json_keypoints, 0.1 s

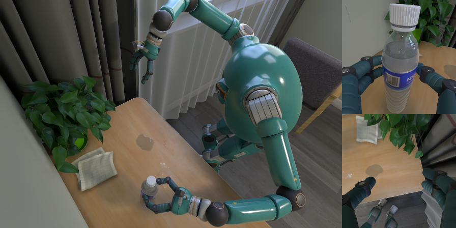R 550 90 304, 34 25 -91, 58 -81 0, 80, tips 0 -49 145, 12 48 147, -12 47 147. L 432 517 144, 93 -29 -23, -30 -95 0, 49, tips 0 34 145, 12 -31 146, -12 -32 146. Camera 421 781 892, -3 -64 -77, -99 -8 11
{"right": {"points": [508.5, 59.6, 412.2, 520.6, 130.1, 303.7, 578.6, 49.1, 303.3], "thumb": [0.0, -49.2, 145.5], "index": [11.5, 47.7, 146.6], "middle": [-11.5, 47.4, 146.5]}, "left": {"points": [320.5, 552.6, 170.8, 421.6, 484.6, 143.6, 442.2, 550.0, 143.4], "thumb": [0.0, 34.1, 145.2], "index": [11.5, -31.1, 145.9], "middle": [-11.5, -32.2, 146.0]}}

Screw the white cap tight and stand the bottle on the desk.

{"right": {"points": [508.3, 59.7, 412.4, 520.4, 130.2, 303.9, 578.4, 49.1, 303.5], "thumb": [0.0, -48.6, 145.1], "index": [11.5, 48.3, 146.5], "middle": [-11.5, 48.0, 146.6]}, "left": {"points": [320.2, 552.5, 171.0, 421.1, 484.1, 143.8, 442.0, 550.3, 143.6], "thumb": [0.0, 35.7, 145.2], "index": [11.5, -32.7, 145.9], "middle": [-11.5, -33.8, 146.0]}}
